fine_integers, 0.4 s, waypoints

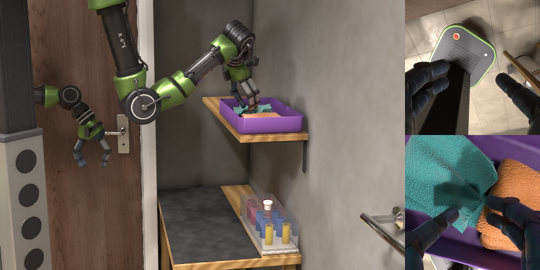R 498 -401 1176, 31 -19 -93, -36 -93 7, 32, tips 0 -25 145, 12 24 147, -12 24 147. L 258 60 955, 0 0 -100, 45 -89 0, 56, tips 0 37 145, 12 -36 147, -12 -36 146. Base. Camera -873 -1267 1480, 77 59 -24, 61 -80 0
49832,-40141,117633,29184,-5197,5189,3158,0,-2499,14526,1152,2374,14655,-1151,2365,14665,25831,5995,95453,-30551,-7294,-39,5562,0,3684,14533,1152,-3586,14675,-1151,-3589,14635,0,0,0

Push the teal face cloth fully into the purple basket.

49848,-40030,120404,28236,-7275,5512,4220,0,-3105,14529,1151,2933,14659,-1151,2980,14668,25875,5993,95502,-30572,-7421,-34,5559,0,3680,14535,1151,-3640,14678,-1152,-3624,14640,-25,32,2
